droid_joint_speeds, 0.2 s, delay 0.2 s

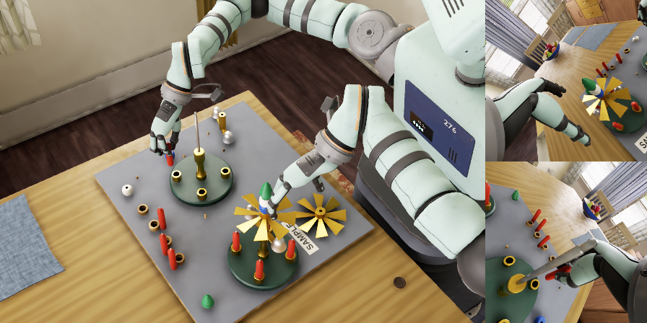R joints 59 81 -39 105 97 -68 36, 573 -310 143, 1 0 -100, 93 38 0, 6, tips 13 28 104, 20 45 106, 5 48 105. L joints 117 48 -70 118 115 -117 134, 466 15 273, 0 0 -100, -100 0 0, 81, tips 13 10 103, 18 -89 104, 3 -90 105. Torso joints 160. Camera 827 469 1049, -32 -56 -76, -87 49 0

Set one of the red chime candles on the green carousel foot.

[-0.06, 0.00, -0.01, 0.03, -0.11, 0.05, 0.05, 1.00, 0.000, 0.000, 0.000, 0.000, 0.000, 0.000, 0.000, 0.000, 0.000, 0.01, 0.00, 0.00, 0.01, 0.01, 0.00, 0.01, 0.00, 0.000, 0.000, 0.000, 0.000, 0.000, 0.000, 0.000, 0.000, 0.000, 0.000]
